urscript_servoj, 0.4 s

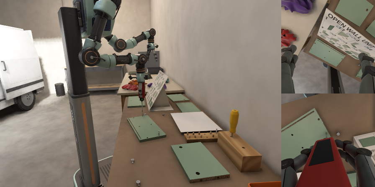R joints -31 -3 121 -1 -89 -51, 248 -224 173, 1 2 -100, 65 76 2, 36, tips 0 -31 144, 12 20 147, -12 25 145. L joints 39 -15 75 -13 -114 94, 587 128 375, 0 0 -100, 0 -100 0, 126, tips 0 75 145, 12 -74 147, -12 -74 147. Torso joints 938. Base. Camera -310 -1131 458, 50 83 -25, 85 -53 -4
servoj([-0.5445, -0.0491, 2.1104, -0.0252, -1.5530, -0.8922]) # right
rq_move(182) # right
set_thumb([0.000, -0.031, 0.144]) # right
set_index([0.012, 0.020, 0.147]) # right
set_middle([-0.012, 0.025, 0.145]) # right
servoj([0.6829, -0.2583, 1.3048, -0.2194, -1.9957, 1.6447]) # left
rq_move(0) # left
set_thumb([0.000, 0.075, 0.145]) # left
set_index([0.012, -0.074, 0.147]) # left
set_middle([-0.012, -0.074, 0.147]) # left
set_torso([0.938])
set_base([0.000, 0.000, 0.0000])

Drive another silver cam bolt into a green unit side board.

servoj([-0.5456, -0.0439, 2.0987, -0.0153, -1.5360, -0.8739]) # right
rq_move(212) # right
set_thumb([0.000, 0.000, 0.133]) # right
set_index([0.012, -0.011, 0.134]) # right
set_middle([-0.012, 0.008, 0.140]) # right
servoj([0.6870, -0.2585, 1.2983, -0.2191, -1.9945, 1.6462]) # left
set_base([0.000, 0.000, 0.0002])
